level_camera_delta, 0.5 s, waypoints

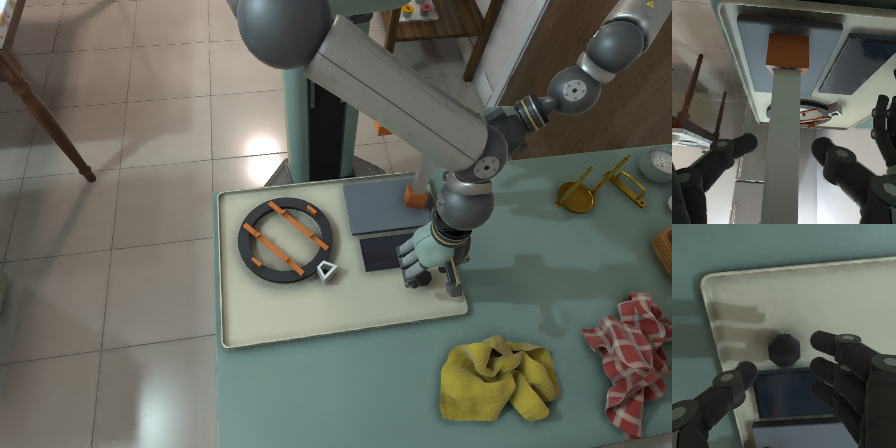R 200 740 322, 0 100 0, -99 0 -15, 43, tips 0 -31 145, 23 30 147, 0 29 147, -23 29 147. L 234 651 507, -74 66 -12, 16 0 -99, 44, tips 0 32 145, 23 -100 132, 0 -30 146, -23 -100 132. Base. Camera 806, 3 87 49, 100 -4 0

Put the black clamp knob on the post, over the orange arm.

R499534500500500500501t500500500i500500500m500501500r500500500 L466532494501500498501t500500500i500497497m500500500r500497497 B500500500
